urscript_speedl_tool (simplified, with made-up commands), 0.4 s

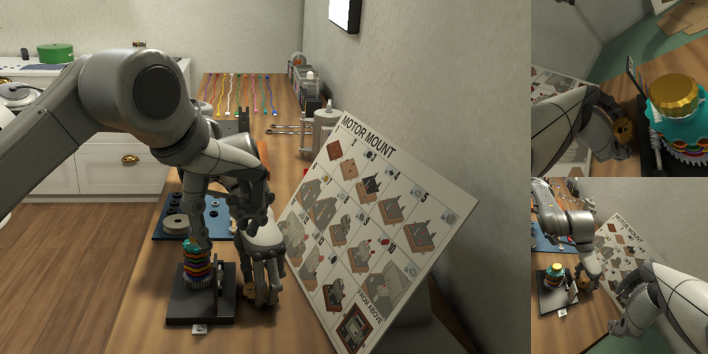R -45 313 542, 2 100 2, 77 -3 64, 50, tips 13 17 133, 25 84 135, 7 84 135, -11 44 71. L -9 518 703, 1 100 -2, -45 2 89, 51, tips 13 -16 134, 26 -83 135, 7 -84 136, -11 -43 71. Base. Camera 536, 1 40 92, 100 -2 0

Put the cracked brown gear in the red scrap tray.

right: speedl(in_tool([0.000, 0.000, 0.000, 0.00, 0.00, 0.00]), a=5)
right: rq_move(132)
right: set_thumb([0.000, 0.000, 0.000])
right: set_index([0.000, 0.000, 0.000])
right: set_middle([0.000, 0.000, 0.000])
right: set_ring([0.000, 0.000, 0.000])
left: speedl(in_tool([0.000, -0.002, -0.095, 0.00, 0.00, 0.00]), a=5)
left: rq_move(171)
left: set_thumb([0.000, -0.023, -0.005])
left: set_index([-0.002, 0.004, -0.002])
left: set_middle([0.000, 0.002, -0.004])
left: set_ring([0.000, 0.001, -0.006])
set_base([0.000, 0.000, 0.000])
